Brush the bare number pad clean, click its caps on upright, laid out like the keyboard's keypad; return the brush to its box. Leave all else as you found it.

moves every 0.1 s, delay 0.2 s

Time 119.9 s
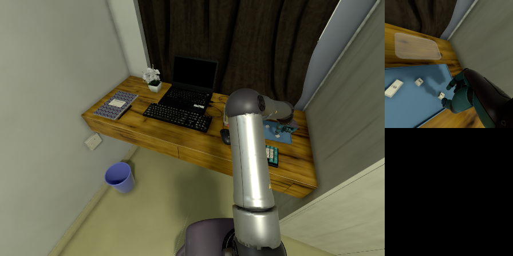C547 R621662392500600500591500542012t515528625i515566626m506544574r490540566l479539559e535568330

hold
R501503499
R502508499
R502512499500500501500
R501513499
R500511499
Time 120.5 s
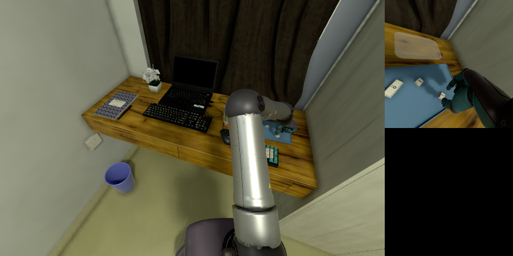C547 R621663392500600500591500542012t515528625i515566626m506544574r490540566l479539559e536569331

R500508499
hold
hold
hold
hold
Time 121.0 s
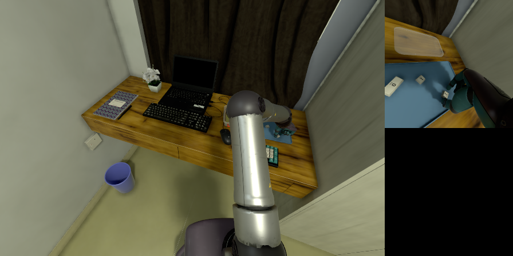C547 R621668392499600500591500542012t515528625i515566626m506544574r490540566l479539559e537571332

hold
Rt500505500i500494500
hold
Rt500505500i500493500
Rt500505500i501493500
Rt500505500
Rt500503499i501495498
Rt500506498i501493497m500500497r500501498l500500498
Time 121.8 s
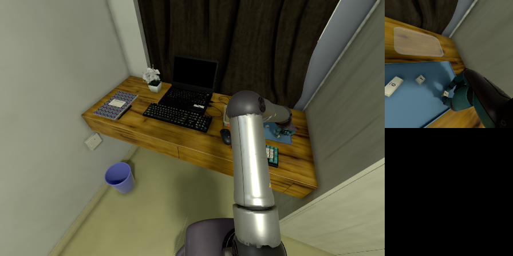C547 R621668392499600500591500542004t515533625i515559626m506544574r490540566l479539559e537571332

Rr500500497
R500497499t501509498i501491498m500500497r500500497l501500497
R500492499m500500497r500500497
R498486498500501499500m500500497r500500497l501501498
R495481495500504499500
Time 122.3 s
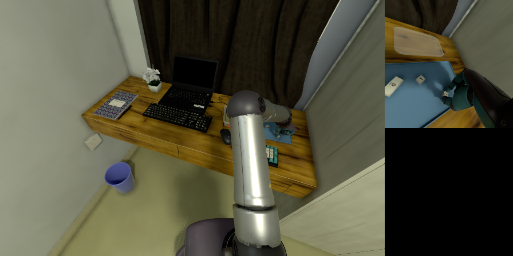C547 R621668392499600500591501542002t515533625i516558626m506544571r490540563l479539557e537571332

R484481487501511497500m500500497r500501498l500501498
R471483475501521494500
R457486465502530490500
R449488459501537488500r500501499
R447491457500539487500
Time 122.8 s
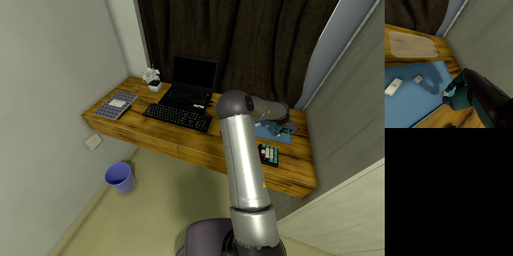C547 R616661388503600501595497531002t515533625i516557626m506544567r490540560l479541554e525570330

R450496459499537487500
R459501466498531489500
R473503477498521493500
R486503488499512497500
R495502494499505499500
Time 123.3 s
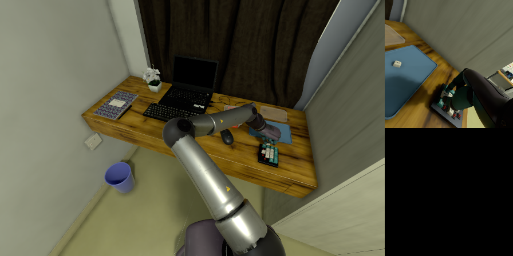C547 R595658370520598495595479477002t515533625i516557626m506544566r490541559l479541554e489592325

hold
hold
hold
hold
hold
hold
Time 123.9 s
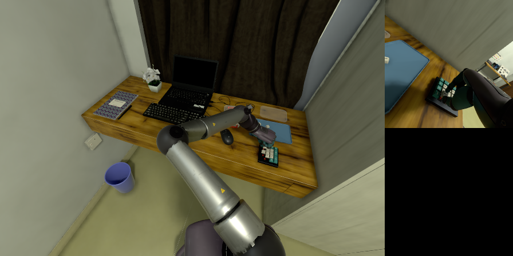C547 R592659367523597492591476467002t515533625i516557626m506544566r490541559l479541554e486596323

hold
hold
R502500499
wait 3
R500501500500502501500
R500503500500503501500
R501505499500504500500
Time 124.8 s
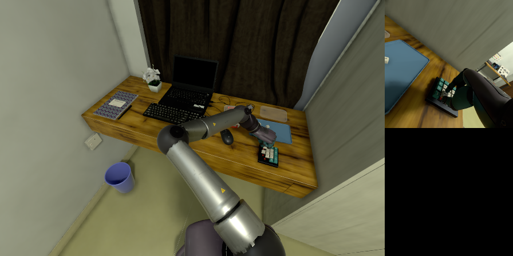C547 R592659367523597492591476467002t515533625i516557626m506544566r490541559l479541554e486596324

R501506499
R500506499500502500500
R500506499
R501505499t502509498i501492498
hold
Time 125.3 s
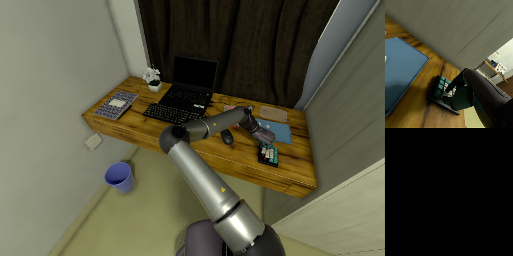C547 R592662367522597490590476463002t515533625i516557626m506544566r490541559l479541554e487598325

R501501499
R501501499
hold
hold
hold
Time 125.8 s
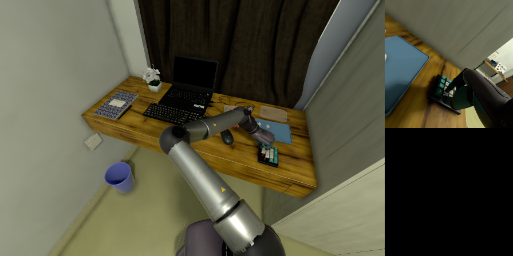C547 R592663367522597490590476463002t515534625i516557627m506544566r490541559l479541554e487598325

Rt501506498i501494498
Rt500502499i500498499
Rt500499500i500501500
Rt500497500i499503500
Rt500495500i499505500
Rt500492500i499511499m500499503r500500502l500500502
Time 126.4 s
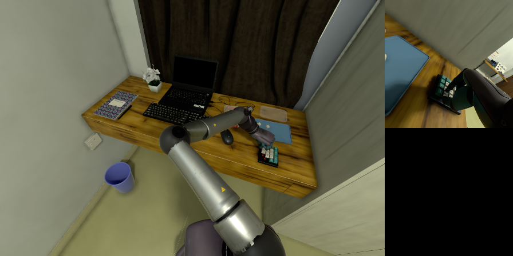C547 R592663367522597490590476463004t515532625i516558627m506544566r490541559l479541554e487599325

Rt500496499i499510498m500498504r500499505l500500503
Rt500500499i500508498m500498504
Ri500503499m500499503r500499504
Ri500498501m500500502l500500502
Ri500496501m500501502
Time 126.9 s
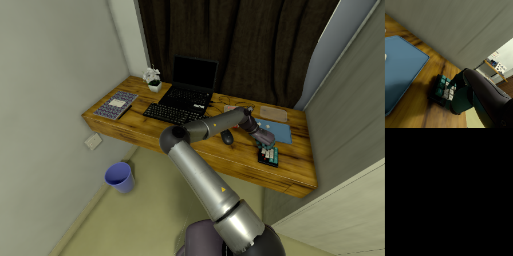C547 R592663367522597490590476463014t515527624i515570624m506542571r491540564l479540557e487599325

Rr499500501
Rl500499502
Rm500501502l500499501
R501498499501500501500
R501493499502500504500i500499500
R502487499504499509500
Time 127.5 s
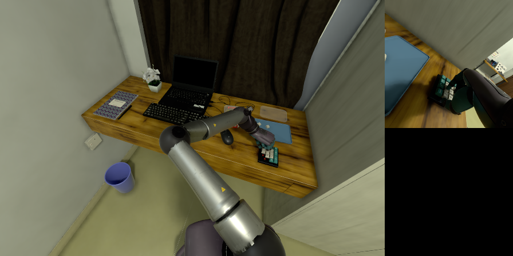C547 R592663367522597490590476463012t515528624i515567625m506543574r490540566l478540559e487599325

R500486499507498519500
R498488499511497527500e535438496
R497494499512497530500e542439495
R496499499511497527500
R496506499507498518500
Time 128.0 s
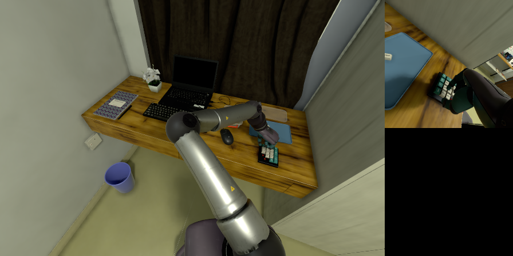C547 R590659367497600501593503464012t515528624i515566625m507543574r490540566l478540559e494583325

R498511499
R499514500
R500514500
R500511500
R498510500
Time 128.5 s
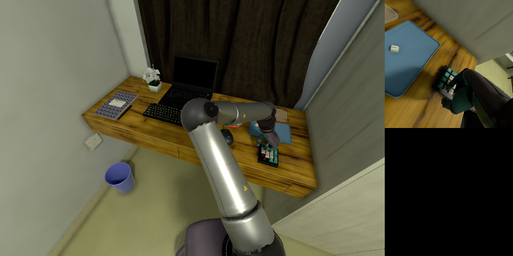C547 R589661368477597508591524467011t515528624i515564625m507543574r490540566l478540559e506571324

hold
Ri499506502
Ri499507502
hold
Ri499508502
R497507501t500494500i499516502
R497500501t500491500i499521502
R498492502i500523502
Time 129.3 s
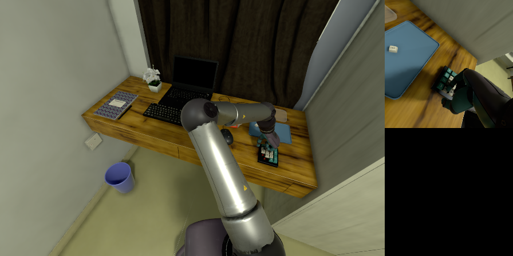C547 R589662368478597508591524467010t515528624i516562624m507543574r490540566l478540559e506572325

R501491504500498500500i500523501
R504493509500495499500i500517500
R507495524499487497500i500507499
R510495540499479495500i499500500
R513497554499472492500i500491500e512514515
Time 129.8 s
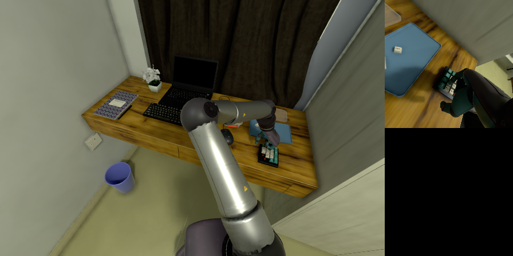C547 R588659369478597507592524469031t515519624i515587625m506544574r490540566l478540559e506571324

R514499561500468491500i500488500e515516516
R514503563501467490500i500489500
R515505563502467490500
R514508560503468491500
R513509554504471492500
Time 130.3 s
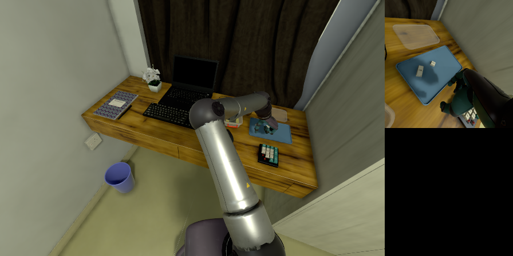C547 R594659392488599498599513510027t515519624i515578625m506544574r490540566l478540559e512576330

R509507538504479494500
R506505523503487496500
hold
R501501503
hold
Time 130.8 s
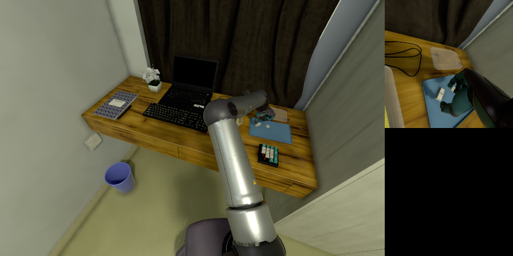C547 R599662413499600499588501547026t515519624i515575625m506543574r490540566l478540559e522580335

hold
hold
R500503499
R500507499
R500511499
R500512499
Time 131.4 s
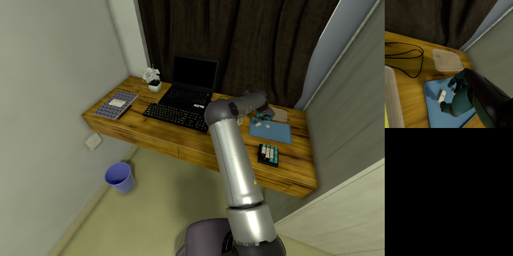C547 R599663414500600500587500549026t515519624i515575625m506543574r490540566l478540559e522580335

R500510499
R500508499
hold
hold
hold
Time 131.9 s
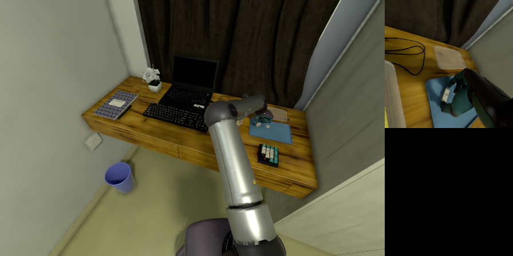C547 R599668414500600500587500549026t515519624i515575625m506543574r490540566l478540559e522583336

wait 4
R500499500
hold
hold
hold
Rt500503500i500495500
hold
Rt500503500i500495500
Rt500504500i500495500
Ri500495500
Rt500504500i500495500
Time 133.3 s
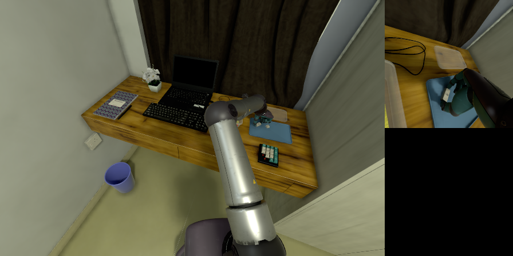C547 R599668415500600500587500549021t515521624i515571625m506543574r490540566l478540559e522583336

Rt500501500i501497499
Rt500505499i501494498m500500497r500501498l501500498
R500497499r500500497
R500491499t500507499i500494499m500500497l501500497
R500486497500498500500m500500497r500500497
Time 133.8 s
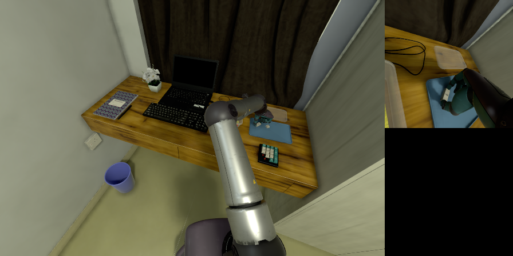C547 R599668415500600500587500549017t515523624i515567625m507544573r490540565l479540558e522583336

R500483494500495501500m500500497r500500497l500500498
R499484486499486501500m500500497l500500498
R498487474499474502500
R496490464498464502500m500501498r500501498l500501498
R494492459498458503500
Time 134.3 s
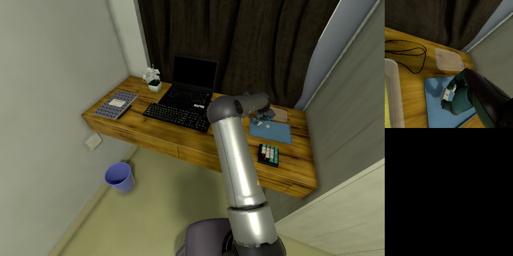C547 R599662411499600499582501558016t515524624i515567625m507544568r490540561l479540555e524576333

R492492458498455502500
R492491458498454502500e580461445
R492491458498454501500
R491493457498452501500
R491495454497450501500
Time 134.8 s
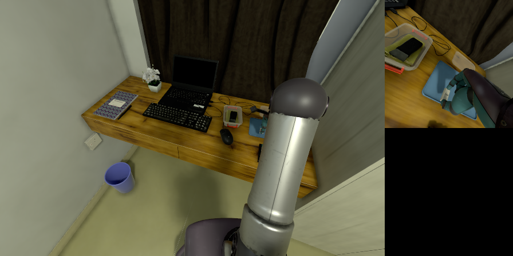C547 R596659393498600494529506596017t515524624i515567625m507545567r490541559l478541553e554551313

R491496452497448501500
R491498451497447500500
R491500451497447500500
R491502450497448499500
R491503452497451499500
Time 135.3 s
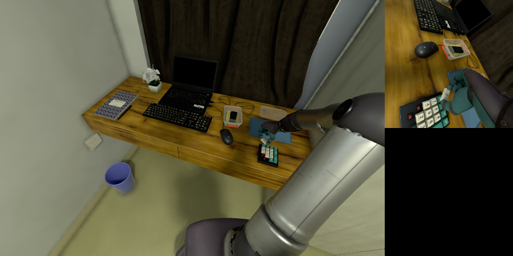C547 R592657373506599491452511587017t515524624i515567625m507545567r490541559l478541553e575546295

R492504456497456499500
R494503467497467499500
R496503479498479500500
R498502489498490500500
hold
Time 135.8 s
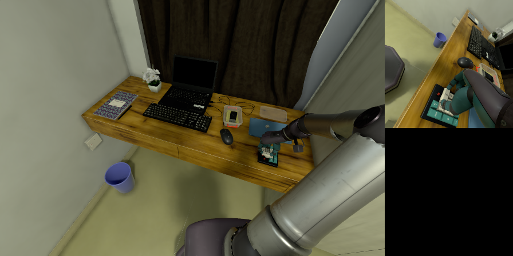C547 R589658355514599495409515539017t515524624i515567625m507545567r490541559l478541553e581547289

hold
hold
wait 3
R499501499
R498503498
R498505498
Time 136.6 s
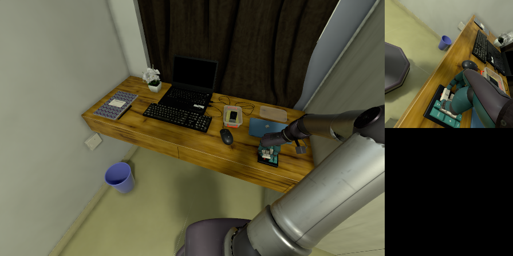C547 R588659353515599494407516533017t515524624i515567625m507545567r490541559l478541553e581547289

R498506498
R499506499e499501504
R500506499
R500504499
R500503499501500500500
